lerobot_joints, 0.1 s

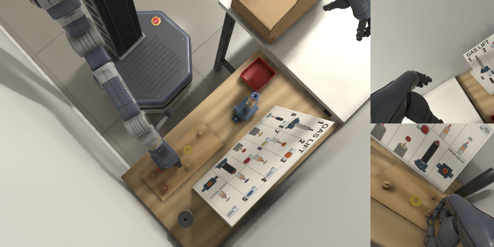R joints 14 6 1 65 11 -33 -17, 494 -283 4, 3 0 -100, 100 -9 3, 10, tips 17 29 106, 18 64 108, 6 44 67, -10 40 60, -21 40 54. L joints 3 54 12 81 -2 -98 -14, 618 274 406, 0 0 -100, -100 0 0, 96, tips 15 12 123, 21 -106 124, 4 -106 125, -13 -107 122, -28 -104 102. Torso joints 685. Camera 613 -333 1351, -12 13 -98, 73 68 0
{"right_j1.pos": 14.3, "right_j2.pos": 6.0, "right_j3.pos": 0.7, "right_j4.pos": 65.3, "right_j5.pos": 11.4, "right_j6.pos": -33.4, "right_j7.pos": -17.4, "right_grip.pos": 10, "right_thumb_x.pos": 17.3, "right_thumb_y.pos": 29.1, "right_thumb_z.pos": 106.5, "right_index_x.pos": 17.6, "right_index_y.pos": 63.5, "right_index_z.pos": 108.1, "right_middle_x.pos": 6.4, "right_middle_y.pos": 44.0, "right_middle_z.pos": 67.3, "right_ring_x.pos": -9.5, "right_ring_y.pos": 40.0, "right_ring_z.pos": 59.9, "right_little_x.pos": -21.0, "right_little_y.pos": 39.8, "right_little_z.pos": 54.5, "left_j1.pos": 2.9, "left_j2.pos": 53.9, "left_j3.pos": 11.7, "left_j4.pos": 80.9, "left_j5.pos": -1.7, "left_j6.pos": -97.9, "left_j7.pos": -13.8, "left_grip.pos": 100, "left_thumb_x.pos": 15.0, "left_thumb_y.pos": 12.0, "left_thumb_z.pos": 123.1, "left_index_x.pos": 21.1, "left_index_y.pos": -105.6, "left_index_z.pos": 124.2, "left_middle_x.pos": 4.0, "left_middle_y.pos": -106.2, "left_middle_z.pos": 125.3, "left_ring_x.pos": -12.6, "left_ring_y.pos": -106.9, "left_ring_z.pos": 121.5, "left_little_x.pos": -28.2, "left_little_y.pos": -104.4, "left_little_z.pos": 102.2, "t1.pos": 685.3}

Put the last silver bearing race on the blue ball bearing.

{"right_j1.pos": 14.4, "right_j2.pos": 5.9, "right_j3.pos": 0.7, "right_j4.pos": 65.6, "right_j5.pos": 11.3, "right_j6.pos": -33.6, "right_j7.pos": -17.4, "right_grip.pos": 0, "right_thumb_x.pos": 18.0, "right_thumb_y.pos": 33.5, "right_thumb_z.pos": 104.8, "right_index_x.pos": 18.6, "right_index_y.pos": 56.9, "right_index_z.pos": 105.6, "right_middle_x.pos": 6.4, "right_middle_y.pos": 43.9, "right_middle_z.pos": 64.3, "right_ring_x.pos": -9.5, "right_ring_y.pos": 41.0, "right_ring_z.pos": 56.9, "right_little_x.pos": -21.0, "right_little_y.pos": 40.8, "right_little_z.pos": 52.5, "left_j1.pos": 2.9, "left_j2.pos": 54.0, "left_j3.pos": 11.7, "left_j4.pos": 80.9, "left_j5.pos": -1.7, "left_j6.pos": -97.9, "left_j7.pos": -13.8, "left_grip.pos": 100, "left_thumb_x.pos": 15.0, "left_thumb_y.pos": 12.0, "left_thumb_z.pos": 123.1, "left_index_x.pos": 21.1, "left_index_y.pos": -105.6, "left_index_z.pos": 124.2, "left_middle_x.pos": 4.0, "left_middle_y.pos": -106.2, "left_middle_z.pos": 125.3, "left_ring_x.pos": -12.6, "left_ring_y.pos": -106.9, "left_ring_z.pos": 121.5, "left_little_x.pos": -28.2, "left_little_y.pos": -104.3, "left_little_z.pos": 102.2, "t1.pos": 685.1}
